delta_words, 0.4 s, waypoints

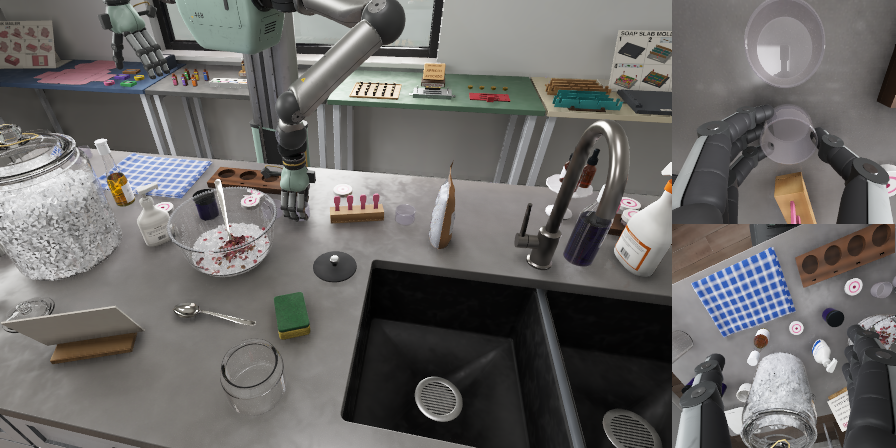R -525 302 1072, 0 100 0, 88 0 -47, 126, tips 0 -75 145, 23 74 147, 0 74 147, -23 74 147. L -121 661 912, 1 100 0, 28 0 96, 49, tips 0 38 145, 23 -19 147, 0 -29 146, -23 -17 147. Base. Camera 1597, -2 62 79, 100 3 0

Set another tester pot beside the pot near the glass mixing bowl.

R right 0 L right 1 down 1 tipaway 0 open 2t500501500i500499501m500499500r500499500 B500500500
